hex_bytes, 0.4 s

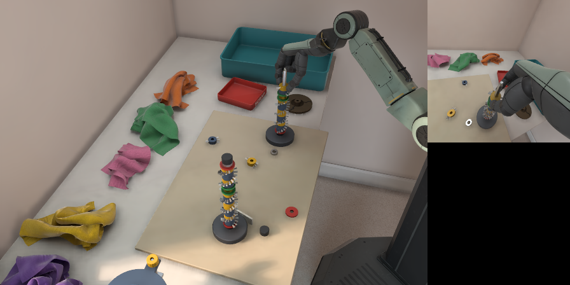R 180 728 1042, -30 94 -19, -54 0 84, 15, tips 21 31 148, 21 78 150, 8 54 77, -13 52 68. Camera 960, -3 68 73, 100 5 0

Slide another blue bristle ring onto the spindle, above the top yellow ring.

70B7C96E081A8007B2BB07F17698037F18B18028017F98398007F484C
